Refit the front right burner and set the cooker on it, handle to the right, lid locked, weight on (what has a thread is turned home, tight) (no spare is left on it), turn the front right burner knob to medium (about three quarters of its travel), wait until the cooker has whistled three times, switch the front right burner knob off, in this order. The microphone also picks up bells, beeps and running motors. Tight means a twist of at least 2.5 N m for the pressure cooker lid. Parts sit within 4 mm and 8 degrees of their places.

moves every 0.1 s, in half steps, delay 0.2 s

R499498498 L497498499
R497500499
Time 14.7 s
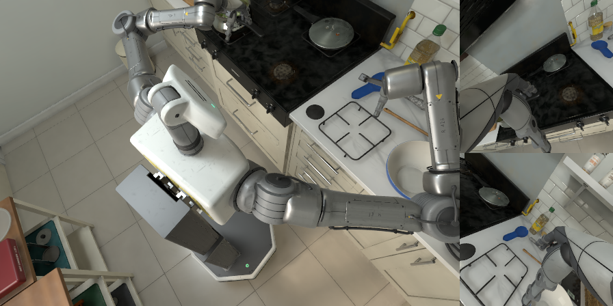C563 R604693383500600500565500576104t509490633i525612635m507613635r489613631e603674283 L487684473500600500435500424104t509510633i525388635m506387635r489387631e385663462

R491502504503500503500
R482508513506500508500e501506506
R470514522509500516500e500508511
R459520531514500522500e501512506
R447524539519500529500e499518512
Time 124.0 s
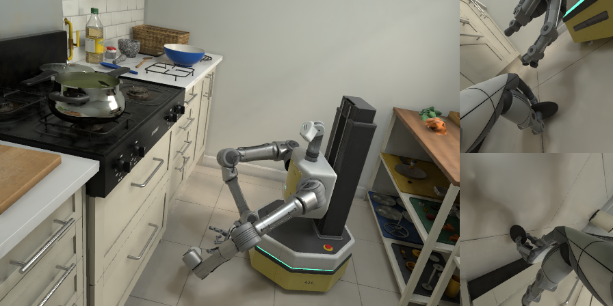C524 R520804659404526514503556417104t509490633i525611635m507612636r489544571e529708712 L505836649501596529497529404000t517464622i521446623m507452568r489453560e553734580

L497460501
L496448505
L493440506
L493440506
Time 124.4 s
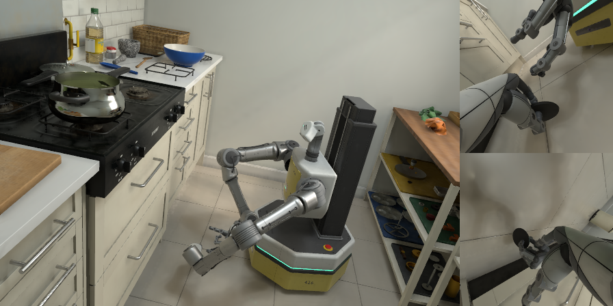C524 R520804659404526514503556417104t509490633i525611635m507612636r489544571e529708712 L505829649501596529497529404000t517464622i521446623m507452568r489453560e553728577

L493438506501500498500
L493440506499496497500
L493446508498488495500
L494454510497482492500
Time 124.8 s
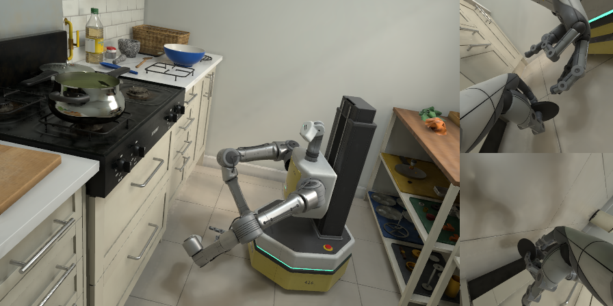C524 R520804659404526514503556417104t509490633i525611635m507612636r489544571e529708712 L503816650501596529498529404000t517464622i521446623m507452568r489453560e553718575

L494472510495478491500
L495488507493474491500
L497496507494472489500
L497496507494472489500
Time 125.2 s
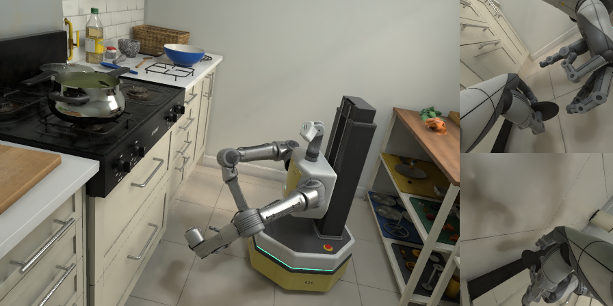C524 R520804659404526514503556417104t509490633i525611635m507612636r489544571e529708712 L502809652502597526513525404000t517464622i521446623m507452568r489453560e553712573

L497496507493472491500
L497496507493472491500
L496496509493474491500
L496496509493474491500
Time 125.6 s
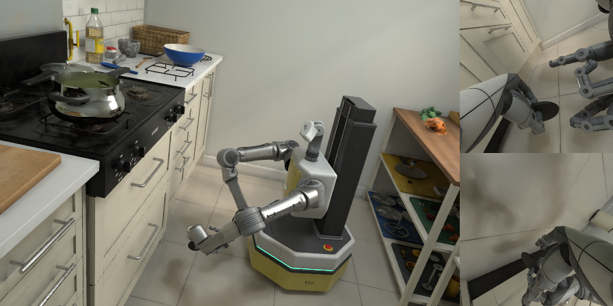C524 R520804659404526514503556417104t509490633i525611635m507612636r489544571e529708712 L501808653506597522535518408000t517464622i521446623m507452568r489453560e553710572

L497496507493472491500
L497496507493472491500
L497496507493474491500
L497496507493474491500
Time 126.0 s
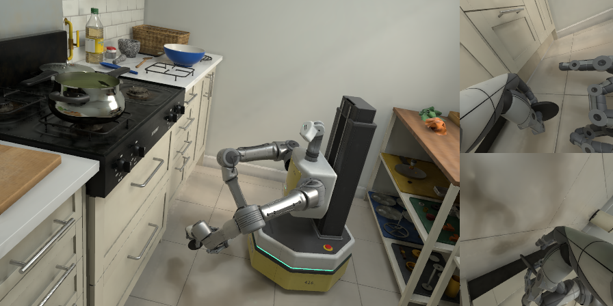C524 R520804659404526514503556417104t509490633i525611635m507612636r489544571e529708712 L500808655509598518557509418000t517464622i521446623m507452568r489453560e553707573

L497498507493472491500
L496496509493472491500
L494496509493474491500
L497496507493474491500
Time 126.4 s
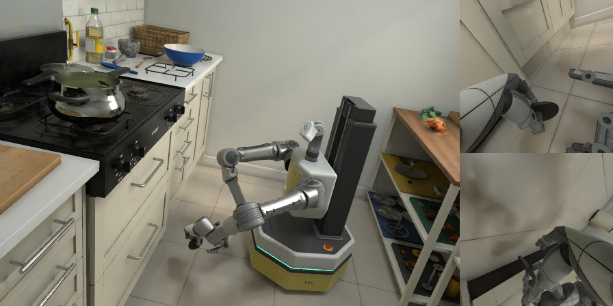C524 R520804659404526514503556417104t509490633i525611635m507612636r489544571e529708712 L500808656513598516571502430000t517464622i521446623m507452568r489453560e551705575

L497498507493472491500
L497496507494472489500
L495496507494474489500
L496496509491474490500
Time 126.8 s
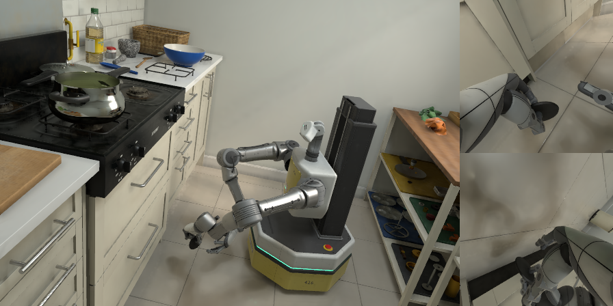C524 R520804659404526514503556417104t509490633i525611635m507612636r489544571e529708712 L499808658518597514584493446000t517464622i521446623m507452568r489453560e549703578

L496496509491474490500
L497496507493474491500
L495498507493472491500
L495496507493472491500
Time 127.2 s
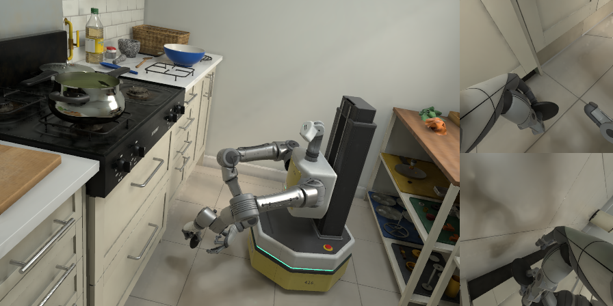C524 R520804659404526514503556417104t509490633i525611635m507612636r489544571e529708712 L498808660524596514593482467000t517464622i521446623m507452568r489453560e545700583

L497496507493476491500
L498496506494482493500
L499496504495490496500
hold
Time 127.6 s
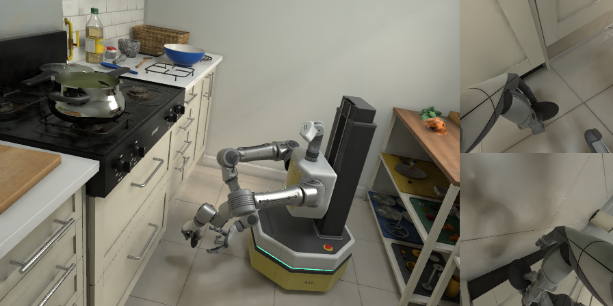C524 R520804659404526514503556417104t509490633i525611635m507612636r489544571e529708712 L497808661527595514595475484000t517464622i521446623m507452568r489453560e543698588

hold
hold
R477504499502508501500t500503501i500499500m500499500e495526519
R449512497504516501500i501500500e488550541
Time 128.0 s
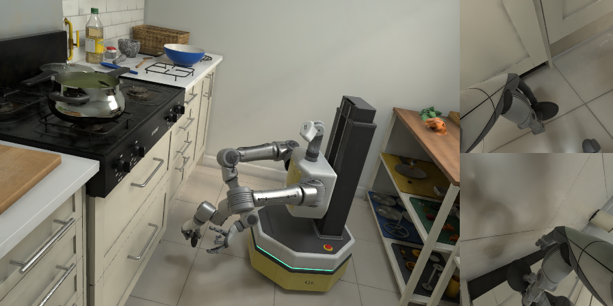C524 R520804659404526514503556417104t509490633i525611635m507612636r489544571e529708712 L497807661528595514596474487000t517464622i521446623m507452568r489453560e542698589

R439516497506520500500t500510502i500498500m500496500r500500499e490564548
R441516498506520500500t500501500i500503499m500499500r501500500e495562541
R447510503504514501500t499500500i500502499r500500501e497554540
R461508506t499509501i500499500m500495500r500500499e498544538
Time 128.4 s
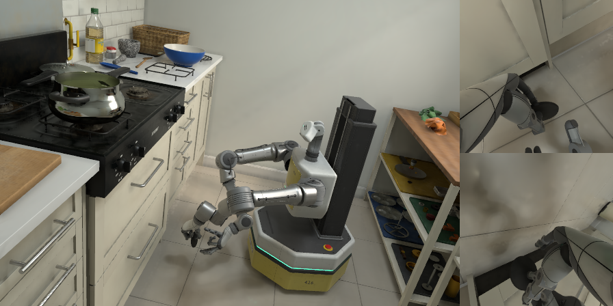C524 R510807659407525526493559419095t510497635i525607637m507610636r489544571e527720721 L497807661528595513596474487000t517464622i521446623m507452568r489453560e542698589

R468506509499502502500t500499500i501504499m500500499r499500500e498536538 L500498500
R473506509t499498499i501505498e499534536
R484504507t499494498i501505498m500502500r500500501e499522523
R495498502i500501499
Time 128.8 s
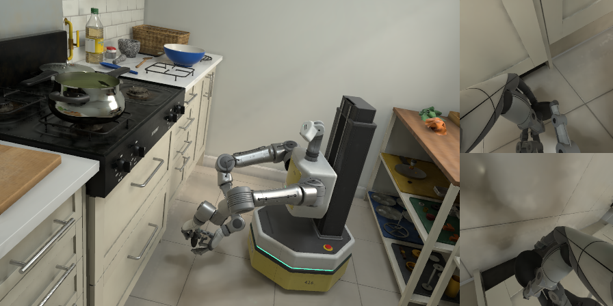C524 R501809660408524531488560421094t510498635i525607637m507608635r489544571e526728729 L497808661528595513596474487000t517464622i521446623m507452568r489453560e542698589

hold
Rt500499500
hold
hold
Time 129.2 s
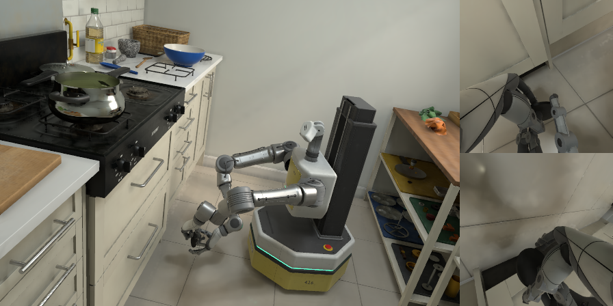C524 R500810661408523531488560421099t509493634i526609635m507609635r489544571e526729730 L497808661528595513596474487000t517464622i521446623m507452568r489453560e542698589

hold
Rt501504500i500496500m500497500
Rt501507500i500492500m500493500
Rt502509500i500490500m500491500
Rt501504500i500495500m500490500
Rt500499500i500495500m500495500
Rt500502500i500499500m500501500
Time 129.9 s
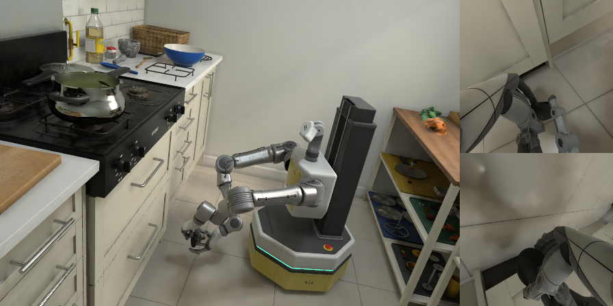C524 R500810661408523531488560421083t510500634i526599635m507600635r489544571e526729730 L497808661528595513596474487000t517464622i521446623m507452568r489453560e542698589

Rt500508501i500497501m500501500r500500499
Rt501513501i500496501m500497500r500500497
Rt501514500i500495500m500495499r500500497
Rt500512501m500496500r500500497 Lt502496499i501506496
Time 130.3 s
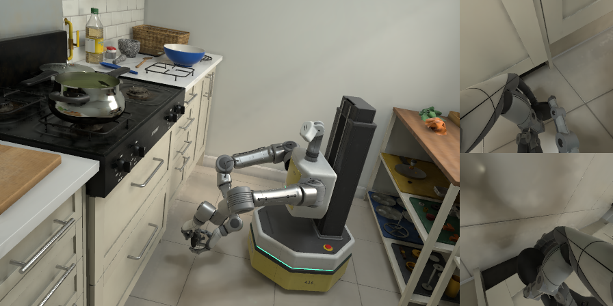C524 R500809661408523531488560421079t511502634i526596636m507598635r489544570e526729730 L497808661528595513596474487000t517464622i521445623m507452568r489453560e542698589

Rt500512500i499495500m500497500r500500497
Rt500512500r500500497
Rt500512500r500501497
Rt500511500r500501497
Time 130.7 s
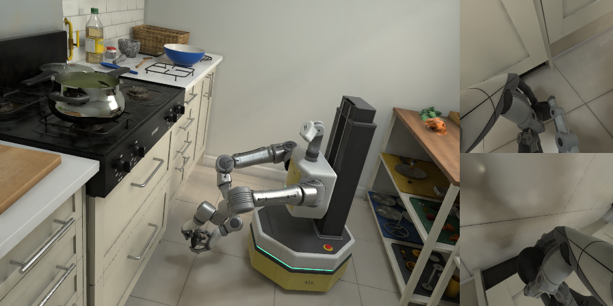C524 R500809661408523531488560421076t511504634i525596636m507596635r489544566e526728730 L497808661528595513596474487000t517464622i521446623m507452568r489453560e542698589

Rt500511500r500501497
Rt500506500i500497500m500499500r500500499 Lt502495499
Rt500501500i500501500m500501500r500499502
Rt500499500 Lt502495499i500505497
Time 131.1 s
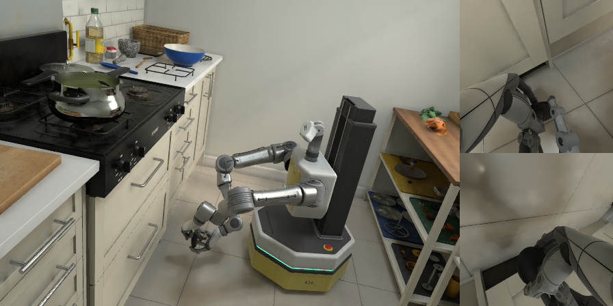C524 R500809661408523531488560421076t511504634i525596636m507595635r489546563e526728730 L497808661528595513596474487000t517464622i521446623m507452568r489453560e542698589

Ri500501500m500501500 Lt503495499
Ri500501500m500502500 Lt503495499
Rt500501500 Lt502495499
R499498502499498497500i500501500m500501500 Lt502495498
